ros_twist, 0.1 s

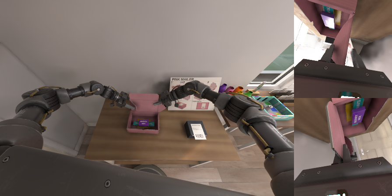R 569 29 185, -11 78 -61, -99 -12 3, 3. L 543 190 169, 8 -81 -59, 99 12 -3, 52. Base. Camera 125 14 770, 64 11 -76, 17 -99 0

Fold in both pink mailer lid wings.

right_twist: {linear: {x: 0.000, y: 0.000, z: 0.000}, angular: {x: 0.00, y: 0.00, z: 0.00}}
right_gripper: {position: 0.000}
left_twist: {linear: {x: 0.002, y: -0.003, z: 0.001}, angular: {x: 0.00, y: 0.00, z: 0.00}}
left_gripper: {position: 0.012}
cmd_vel: {linear: {x: 0.000, y: 0.000}, angular: {z: 0.00}}
